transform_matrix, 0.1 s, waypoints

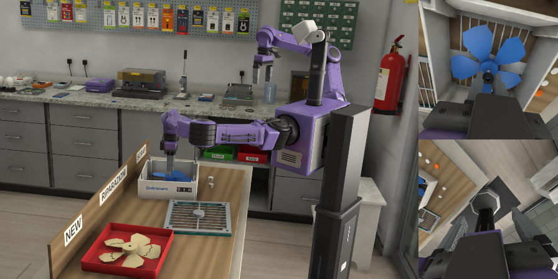R 407 -119 450, 0 0 -100, 0 -100 0, 94. L 505 378 110, 0 1 -100, 65 -76 -1, 23. Base. Camera -708 1564 787, 62 -73 -31, -75 -66 5
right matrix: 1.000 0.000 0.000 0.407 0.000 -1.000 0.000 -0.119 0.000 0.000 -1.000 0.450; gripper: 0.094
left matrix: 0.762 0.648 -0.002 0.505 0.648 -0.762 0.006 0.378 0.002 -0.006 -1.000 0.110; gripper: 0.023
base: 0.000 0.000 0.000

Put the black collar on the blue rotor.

right matrix: 1.000 -0.001 0.001 0.407 -0.001 -1.000 0.000 -0.119 0.001 0.000 -1.000 0.451
left matrix: 0.762 0.648 -0.001 0.506 0.648 -0.762 0.006 0.378 0.003 -0.005 -1.000 0.088; gripper: 0.000
